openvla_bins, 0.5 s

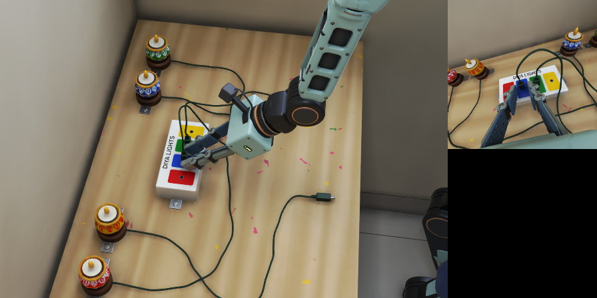R -59 12 1282, -71 33 62, 14 -80 58, 27. Base. Camera 1106, 0 -59 -81

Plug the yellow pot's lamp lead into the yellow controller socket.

150 120 110 126 134 124 50 128 128 128
